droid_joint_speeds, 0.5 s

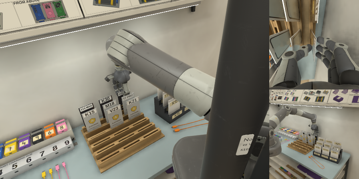R joints -55 65 -50 68 33 72 -45, 695 356 168, 12 6 -99, 87 47 13, 13, tips 0 -19 176, 30 16 178, 0 17 178, -30 17 178. Torso joints 821. Camera -204 263 735, 85 2 -53, -5 -99 -11

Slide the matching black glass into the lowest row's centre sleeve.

[0.00, 0.00, 0.00, 0.00, 0.00, 0.00, 0.00, 0.98, 0.000, 0.012, 0.000, 0.000, -0.010, 0.000, 0.000, -0.011, 0.000, 0.000, -0.013, 0.000, 0.000]
